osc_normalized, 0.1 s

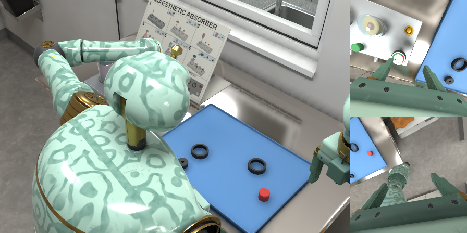R 330 -279 362, 0 0 -100, -5 -100 0, 110. L 357 431 109, 1 1 -100, 25 -97 -1, 76. Base. Camera -208 -497 993, 44 61 -66, 81 -58 0

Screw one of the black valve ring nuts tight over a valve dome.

[0.000, 0.000, 0.000, 0.000, 0.000, 0.000, -1.00, 0.035, -0.117, -0.013, 0.001, 0.001, 0.095, -0.39, 0.000, 0.000, 0.000]
